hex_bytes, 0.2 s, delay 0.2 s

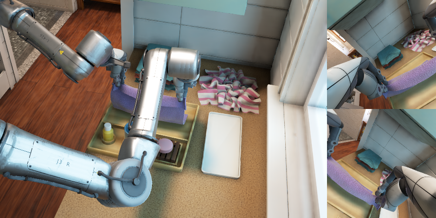R 95 770 909, 1 100 3, 24 -4 97, 0, tips 16 34 134, 25 49 134, 7 49 134, -11 46 60. L -104 770 966, 2 100 6, -25 6 -97, 0, tips 17 -39 134, 26 -52 135, 7 -55 135, -11 -47 60. Base. Camera 943, 3 68 74, 100 -5 0

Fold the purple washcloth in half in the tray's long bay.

7FD76B97B800800800FFF8008008008008008008008008008008008007F58E296C800800800FFF800800800800800800800800800800800800800800800
